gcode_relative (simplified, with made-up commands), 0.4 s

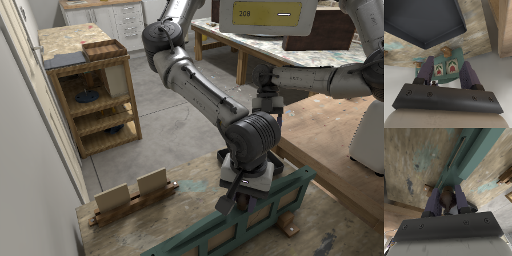R 618 -7 1005, 0 0 -100, -14 -99 0, 30. L 294 54 972, 55 14 -82, 5 98 20, 56. Base. Camera 970 -24 1443, -79 -21 -58, -24 97 -2

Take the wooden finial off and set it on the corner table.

T1 G91 G1 X0.0 Y0.0 Z0.0 A0.0 B-0.1 C32.4 S0.2
